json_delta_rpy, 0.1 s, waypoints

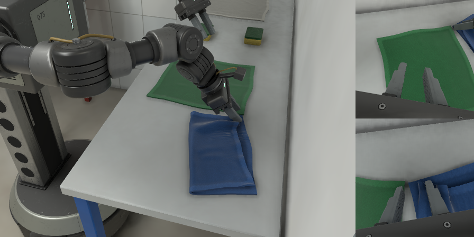R 726 -99 855, 54 23 -81, 25 -96 -10, 37. L 585 143 968, 61 -28 -74, -45 -89 -3, 30. Camera 772 -848 1446, -21 74 -64, 96 28 0

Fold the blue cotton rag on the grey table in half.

{"right": {"position": {"x": 1.0, "y": -47.2, "z": 37.7}, "rotation": {"roll": -1.0, "pitch": -0.3, "yaw": 0.0}, "grip": 0.35}, "left": {"position": {"x": 0.7, "y": -0.2, "z": 0.2}}}
